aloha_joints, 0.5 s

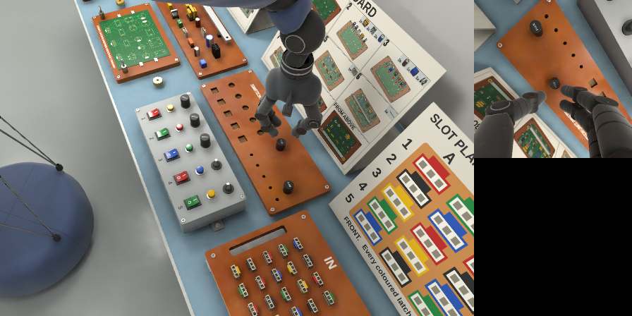R joints -41 136 13 88 -52 34 -9, 783 -635 71, 0 0 -100, -66 75 0, 25, tips 0 -24 176, 15 23 178, -15 23 178. Torso joints 566. Base. Camera 393 -1055 779, 30 48 -83, 85 -52 1
[-0.714, 2.382, 0.223, 1.529, -0.911, 0.601, -0.160, 0.16, 0.000, -0.024, 0.176, 0.015, 0.023, 0.178, -0.015, 0.023, 0.178, 0.566, 0.000, 0.000, 0.000]

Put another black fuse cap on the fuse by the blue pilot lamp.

[-0.714, 2.357, 0.206, 1.545, -0.899, 0.576, -0.168, 0.16, 0.000, -0.023, 0.176, 0.015, 0.023, 0.178, -0.015, 0.024, 0.178, 0.566, 0.000, 0.000, 0.000]
